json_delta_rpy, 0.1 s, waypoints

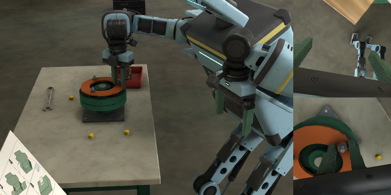R 439 -221 133, 0 0 -100, -60 80 0, 25. L 361 393 250, 0 0 -100, 0 -100 0, 110. Base. Camera 993 1224 817, -38 -82 -44, -90 43 -2

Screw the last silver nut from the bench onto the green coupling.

{"right": {"position": {"x": 0.1, "y": 0.3, "z": -0.4}, "rotation": {"roll": 0.0, "pitch": 0.0, "yaw": -0.6}, "grip": 0.07}, "left": {"position": {"x": 0.0, "y": -0.7, "z": 0.1}, "rotation": {"roll": 0.0, "pitch": 0.1, "yaw": 0.0}}, "base": {"forward": 0.3, "left": -0.1, "turn_left": 0.0}}
